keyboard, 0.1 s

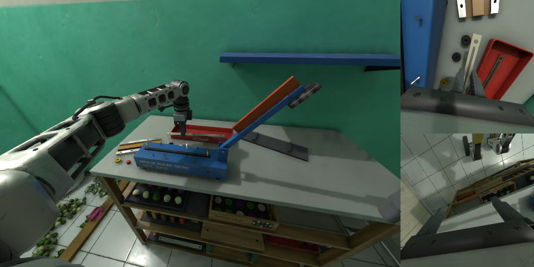R 337 206 75, 0 100 0, -93 0 38, 110. L -80 355 534, 0 100 0, 8 0 100, 15. Base. Camera 427, 0 56 83, 100 0 0

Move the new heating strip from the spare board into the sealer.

L> x15 B -6 0 1.5
